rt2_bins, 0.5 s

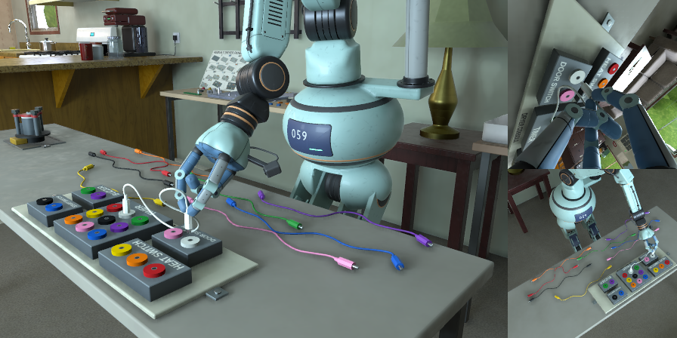R 575 178 804, 65 0 -76, 76 1 65, 15, tips 0 29 102, 9 2 144, -8 2 144. Base. Camera 977 730 1068, -67 -68 -28, -71 70 -1

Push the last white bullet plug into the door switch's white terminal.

0 127 129 120 131 125 125 255 128 128 128 128 128 128 128 128 128 128 128 128
